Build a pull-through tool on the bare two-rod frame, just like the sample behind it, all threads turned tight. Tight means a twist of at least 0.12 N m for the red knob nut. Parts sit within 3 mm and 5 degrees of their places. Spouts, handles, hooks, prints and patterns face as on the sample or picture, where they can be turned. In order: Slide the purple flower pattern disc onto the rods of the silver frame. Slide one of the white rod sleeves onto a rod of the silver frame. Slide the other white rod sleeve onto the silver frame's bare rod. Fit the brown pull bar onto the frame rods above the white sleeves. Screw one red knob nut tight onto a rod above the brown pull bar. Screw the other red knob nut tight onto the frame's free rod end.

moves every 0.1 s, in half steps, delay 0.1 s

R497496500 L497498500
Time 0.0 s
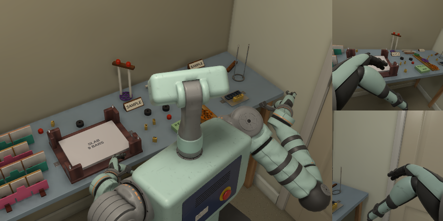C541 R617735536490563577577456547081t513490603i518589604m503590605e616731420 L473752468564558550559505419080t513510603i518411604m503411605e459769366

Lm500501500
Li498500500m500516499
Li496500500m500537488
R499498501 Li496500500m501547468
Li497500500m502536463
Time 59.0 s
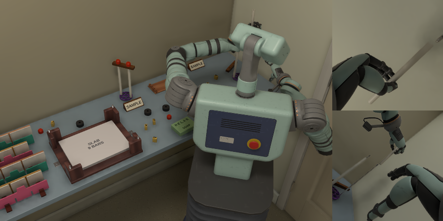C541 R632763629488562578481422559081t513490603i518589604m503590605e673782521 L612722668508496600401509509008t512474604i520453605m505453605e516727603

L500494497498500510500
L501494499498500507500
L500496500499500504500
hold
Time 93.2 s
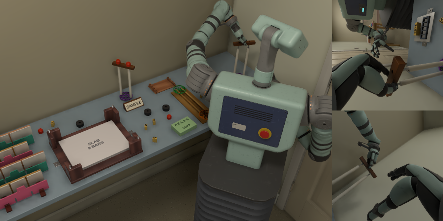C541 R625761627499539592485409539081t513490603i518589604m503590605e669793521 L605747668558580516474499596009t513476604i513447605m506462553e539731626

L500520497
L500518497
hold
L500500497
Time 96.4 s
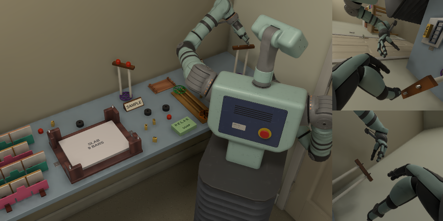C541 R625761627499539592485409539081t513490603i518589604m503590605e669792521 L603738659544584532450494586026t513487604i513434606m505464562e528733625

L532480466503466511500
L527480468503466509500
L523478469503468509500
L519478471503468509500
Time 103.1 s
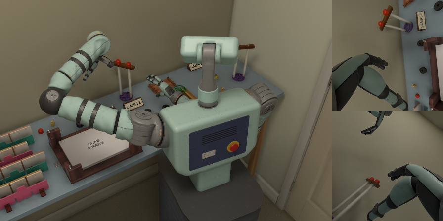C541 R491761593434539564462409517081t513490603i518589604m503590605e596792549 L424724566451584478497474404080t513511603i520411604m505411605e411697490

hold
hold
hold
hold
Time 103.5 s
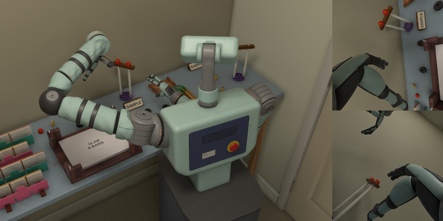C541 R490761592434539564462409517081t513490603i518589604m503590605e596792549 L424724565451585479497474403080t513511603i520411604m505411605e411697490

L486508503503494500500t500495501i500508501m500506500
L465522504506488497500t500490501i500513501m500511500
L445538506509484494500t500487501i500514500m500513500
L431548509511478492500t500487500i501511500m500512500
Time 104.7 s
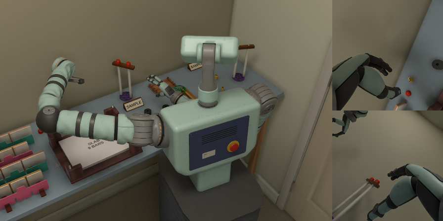C541 R490761593434539564462409517081t513490603i518589604m503590605e596792549 L387756567478596480536489407034t513484604i520437605m505436605e408710480

L424566482519476485500
L423562478519478485500
L424560476521484485500
L432560476521490488500
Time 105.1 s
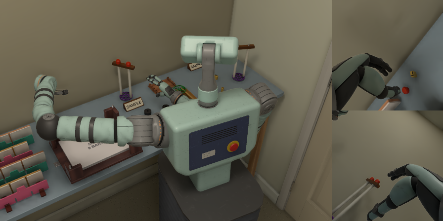C541 R490761593434539564462409517081t513490603i518589604m503590605e596792549 L370771564493599489551494414037t513485604i520436605m505436605e408717478

L458566485514496495500
L487572496506498497500
L501560499
L504540499501500501500
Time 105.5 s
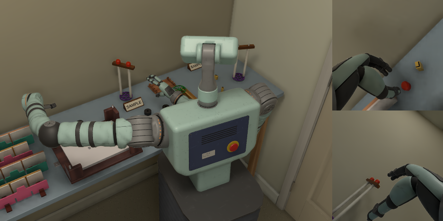C541 R490761592434539564462409517081t513490603i518589604m503590605e596792549 L360786561501600499555499416037t513485604i520435605m505435605e408726479

L504518499
L503502500
hold
hold
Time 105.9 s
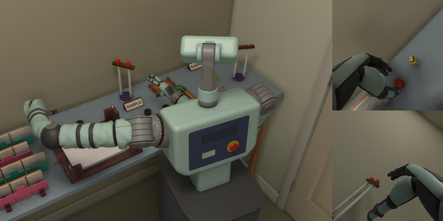C541 R490761593434539564462409517081t513490603i518589604m503590605e596792549 L360792561500600500555500416037t513485604i520435605m505435605e408729480

hold
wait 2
L504496501
hold
hold
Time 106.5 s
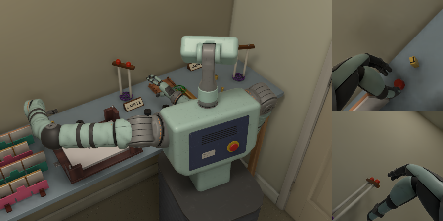C541 R490761593434539564462409517081t513490603i518589604m503590605e596792549 L361792561500600500555500416037t513485604i520435605m505435605e408729480

hold
L503512497
L503528497
L503532497
L503528497
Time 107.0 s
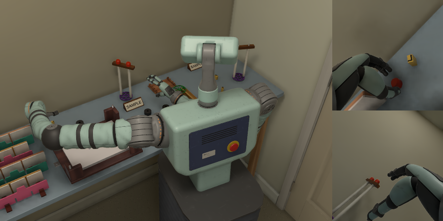C541 R490761593434539564462409517081t513490603i518589604m503590605e596792549 L361796561500600500555500416037t513485604i520435605m505435605e409731481

L501516499
hold
L504496499
hold
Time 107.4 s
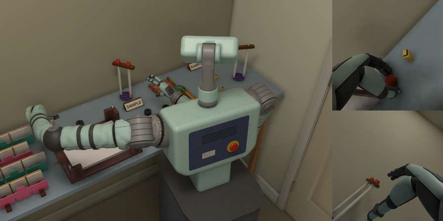C541 R490761593434539564462409517081t513490603i518589604m503590605e596792549 L360800561500600500555500416037t513486604i520435605m505436605e409733482

Lt500497500i500502500m500502500
Lt500495500i500505500m500505500
hold
Lt500496500i500505500m500504500
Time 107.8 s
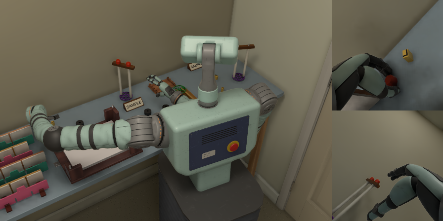C541 R490761593434539564462409517081t513490603i518589604m503590605e596792549 L361800561500600500555500416032t513483604i520438605m505438605e409733482

Lt500496500i500504500m500504500
Li500504500m500504500
Lt500496500i500504500m500504500
Lt500496500i500505500m500505500
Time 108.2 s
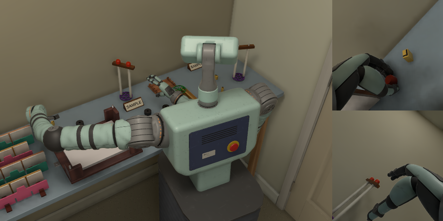C541 R490761593434539564462409517081t513490603i518589604m503590605e596792549 L361800561500600500555500416023t513479604i520443605m505443605e409733482

Lt500496500i500505500m500504500
Lt500496500i500505500m500505500
Lt500501500i500505500m500499500
Li500505500m500499500
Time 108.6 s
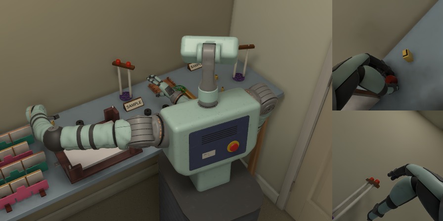C541 R490761593434539564462409517081t513490603i518589604m503590605e596792549 L361800561500600500555500416017t513478605i520449605m505447606e409733482

Lt500496499i500501499m500502499
Lt501489498i499502499m500506499
Lt501484496i499503498m500507498
Lt501488497m500505498
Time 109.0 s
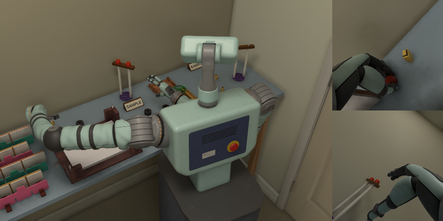C541 R490761593434539564462409517081t513490603i518589604m503590605e596792549 L361800561500600500555500416016t513477605i520450605m506447605e409733482

hold
Li499505499m499506498
Lt501489497
hold
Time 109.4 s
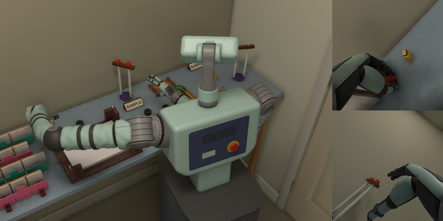C541 R490761593434539564462409517081t513490603i518589604m503590605e596792549 L361800561500600500555500416015t513476604i520450605m505447605e409733482

Li499505498
L501494499t501488497m500506497
L501476499
L503454500
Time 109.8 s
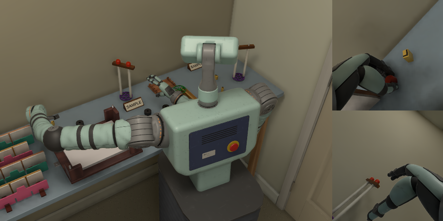C541 R490761593434539564462409517081t513490603i518589604m503590605e596792549 L360800561500600500555500416015t513476604i520450605m505447605e409733482

L504438499e496464490
L504432499e496462493
L506430500501500501500
L510432502503500503500
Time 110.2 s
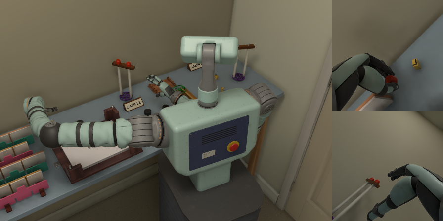C541 R490761593434539564462409517081t513490603i518589604m503590605e596792549 L361787561500600500555500416015t513476604i520450605m505447605e408726479

L515430507504498507500
L524426513507496510500
L538418519511494514500
L551414526515492519500
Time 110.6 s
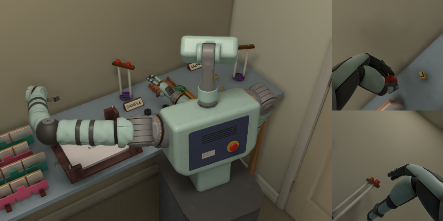C541 R490761593434539564462409517081t513490603i518589604m503590605e596792549 L364772564493600504556507418015t513476604i520450605m505447605e408718476

L560412531515492519500t500486496i499506498m500507497
L566416531512492519500
L570422532507494516500
L575428534501496513500
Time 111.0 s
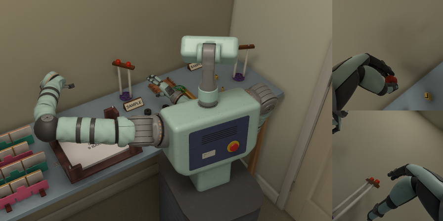C541 R491761593434539565462409517081t513490603i518589604m503590605e596792549 L377754571478597513559524423015t513476604i520450605m505447605e408712472

L582434535497498508500
L587438535494498506500
L590446535489500503500
L593454535486500500500
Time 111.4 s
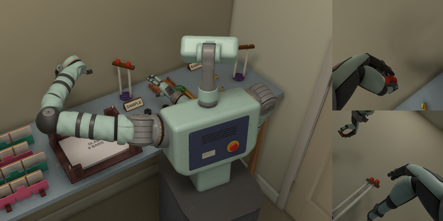C541 R490761593434539565462409517081t513490603i518589604m503590605e596792549 L394740578472596510559525423015t513476604i520450605m505447605e408711480

L589466534485500496500
L580474531486500494500e515484572
L563482522489500494500e515486558
L544486513493500496500
